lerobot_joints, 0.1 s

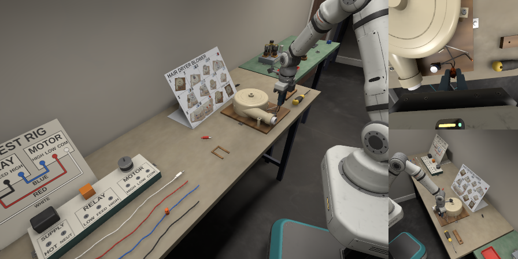R joints 56 33 111 0 36 151, 338 -409 81, 0 0 -100, -46 -89 0, 14. Torso joints 555. Base. Camera 395 580 701, 31 -70 -64, -94 -33 -8
{"j1.pos": 55.9, "j2.pos": 32.6, "j3.pos": 111.5, "j4.pos": 0.3, "j5.pos": 36.0, "j6.pos": 151.0, "grip.pos": 12, "t1.pos": 554.5, "forward.pos": 0.0, "left.pos": 0.0, "turn_left.pos": 0.0}

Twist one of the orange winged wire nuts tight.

{"j1.pos": 55.7, "j2.pos": 32.6, "j3.pos": 111.5, "j4.pos": -0.2, "j5.pos": 36.0, "j6.pos": 164.1, "grip.pos": 26, "t1.pos": 554.5, "forward.pos": 0.1, "left.pos": 0.0, "turn_left.pos": 0.0}
